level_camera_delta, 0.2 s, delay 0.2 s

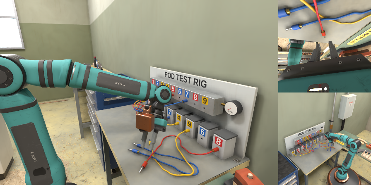R 23 393 552, -28 84 -47, 86 0 -51, 27. Camera 479, -1 28 96, 100 2 0

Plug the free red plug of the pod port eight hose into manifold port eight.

R490555484500503500500
